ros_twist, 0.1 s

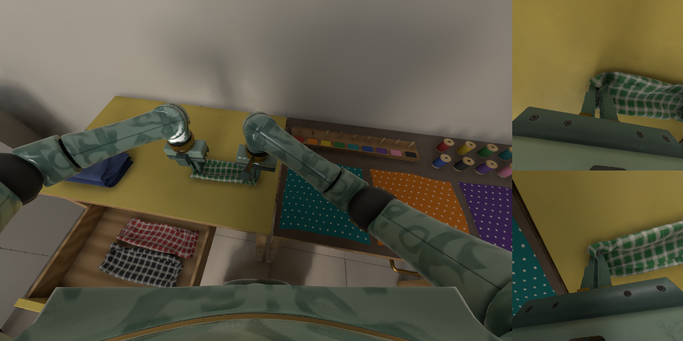R 471 2 774, 2 6 -100, 15 99 6, 3. L 500 194 774, 0 -5 -100, -14 -99 5, 9. Base. Head 0 58. Camera 156 0 1306, 53 0 -85, 0 -100 0

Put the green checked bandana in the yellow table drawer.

right_twist: {linear: {x: 0.000, y: 0.000, z: 0.000}, angular: {x: 0.00, y: 0.00, z: 0.00}}
right_gripper: {position: 0.000}
left_twist: {linear: {x: 0.000, y: 0.000, z: 0.000}, angular: {x: 0.00, y: 0.00, z: 0.00}}
left_gripper: {position: 0.007}
cmd_vel: {linear: {x: 0.000, y: 0.000}, angular: {z: 0.00}}
head: {pan: 0.00, tilt: 0.00}
